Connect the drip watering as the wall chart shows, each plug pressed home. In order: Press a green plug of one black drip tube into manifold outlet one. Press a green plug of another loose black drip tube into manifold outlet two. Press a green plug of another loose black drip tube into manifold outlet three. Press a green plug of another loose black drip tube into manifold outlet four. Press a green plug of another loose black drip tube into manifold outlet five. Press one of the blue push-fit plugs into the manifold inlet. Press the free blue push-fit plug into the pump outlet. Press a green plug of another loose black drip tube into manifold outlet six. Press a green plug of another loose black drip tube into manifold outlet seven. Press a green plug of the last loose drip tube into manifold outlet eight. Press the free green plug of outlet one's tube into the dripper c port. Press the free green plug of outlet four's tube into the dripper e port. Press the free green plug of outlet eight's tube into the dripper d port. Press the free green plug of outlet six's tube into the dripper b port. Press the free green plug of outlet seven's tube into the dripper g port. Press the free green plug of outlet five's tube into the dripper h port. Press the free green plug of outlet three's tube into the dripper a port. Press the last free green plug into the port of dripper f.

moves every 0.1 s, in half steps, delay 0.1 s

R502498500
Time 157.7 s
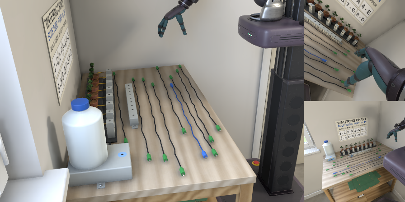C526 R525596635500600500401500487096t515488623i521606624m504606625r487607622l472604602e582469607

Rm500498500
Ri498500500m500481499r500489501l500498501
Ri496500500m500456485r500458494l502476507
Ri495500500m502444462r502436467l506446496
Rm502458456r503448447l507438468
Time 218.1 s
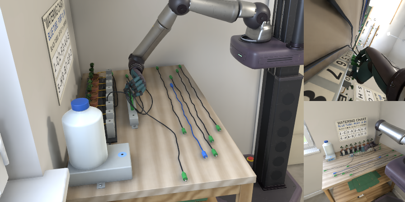C526 R471642561438535430575501434000t516536604i518558608m507545563r490543556l478542551e532551592

R500530512504548498500
R500522510502536500500
hold
R498520512
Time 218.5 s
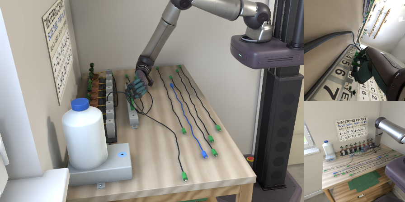C526 R471643561424536446558501419000t514537604i518559608m507545563r490543556l478542551e533546591

hold
hold
R504504500t503512493i503485492
R510492490t500499500i500499500
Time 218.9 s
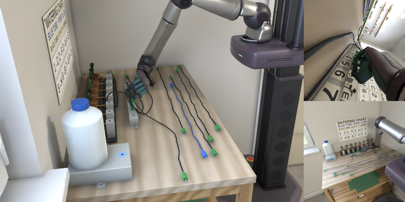C526 R471643561424536447557500418000t514537604i518559608m507545563r490543556l478542551e533546591

R512488488502502500500t500498500i500502500
Rt500497500i500504500
R510492494t500494500i499507500m500499503r500499502l500499501
R512494500t501494500m500499507r500496504l501497503
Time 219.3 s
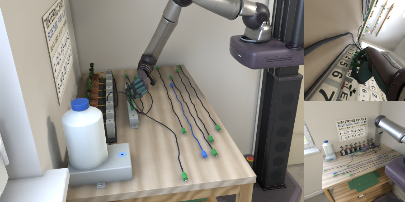C526 R472642561423537448556501417005t515533606i518561608m507545563r490543556l478542551e535543589

R518494508t502495500i499503500m500498507r500499505l500499504
R524494516t503497500m499500506r500499503l500499503
R530488522m499500505r500501505l501499505
R530482524t501501500
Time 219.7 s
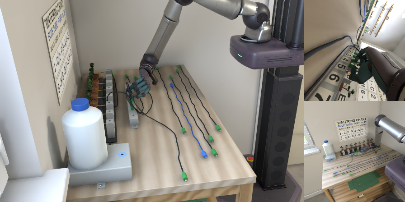C526 R475641561423537448557501417013t517526606i517566608m506543571r490541561l478540555e535541590

R522484516t500502500l501500504
R512490508m500500501r500500502l500500502
hold
Rr500499501
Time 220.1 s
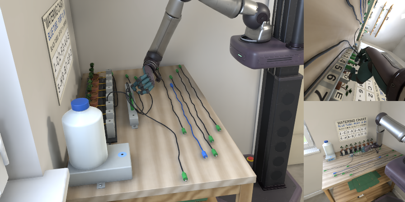C526 R479639564423537448556501417011t518528606i517566608m506543574r490541565l479539559e536539590

Rr500499501
R502496504
R508476518504500496500
R514456538508500490500
R525442578522500472500
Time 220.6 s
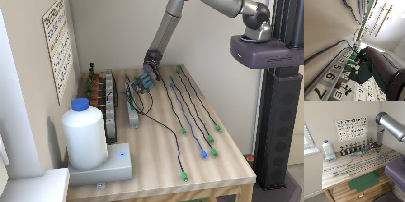C526 R480636566424540449556501417011t518528606i517566608m506543574r490540566l479539559e538535591

R529444616536500456500
R529458642545496446500
R528474650549490443500
R526488648549478445500e488518500
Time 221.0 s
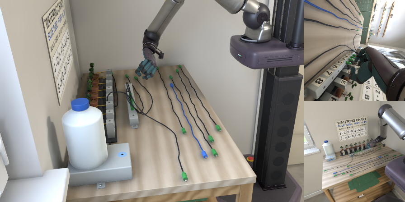C526 R486629588441570460559504420011t518528606i517566608m506543574r490540566l479539559e543525591

R523496644551466449500
R523504638552456455500
R523508632552452461500
R525512628552450465500
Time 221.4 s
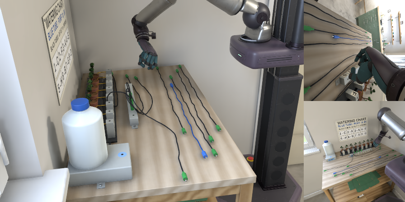C526 R491630613472593475578507437011t518528606i517566608m506543574r490540566l479539559e538533592

R525516626554448471500
R523522626556446477500
R523526624556444481500
R523532624556442487500
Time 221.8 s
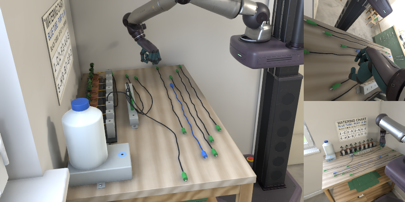C526 R496634637491600501594509467011t518528606i517566608m506543574r490540566l479539559e534543590

R523536624556442491500e493568446
R523542618552446497500e497574438
R521544608546454500500e499586438
R517540586534466502500e500580454
